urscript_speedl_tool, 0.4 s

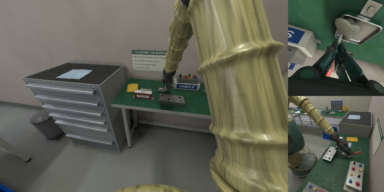R 199 406 787, 12 74 67, -98 0 17, 5. Base. Camera 466, 0 57 82, 100 0 0

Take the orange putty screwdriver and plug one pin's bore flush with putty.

speedl(in_tool([-0.065, 0.033, -0.098, 0.01, 0.29, 0.00]), a=5)
rq_move(255)
set_base([0.000, 0.000, 0.000])
